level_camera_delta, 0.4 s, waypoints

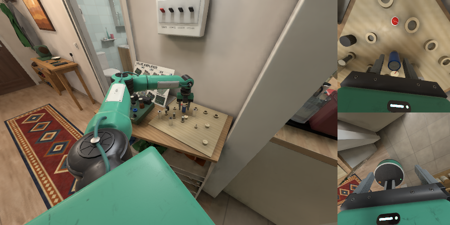R 506 315 73, 0 100 0, 62 0 -79, 110. L 111 513 659, 0 100 0, 100 0 -7, 50. Base. Head 52 40. Camera 565, 0 64 76, 100 0 0

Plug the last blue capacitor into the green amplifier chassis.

R500500500500500500500 L499504499499500500500 B500500500
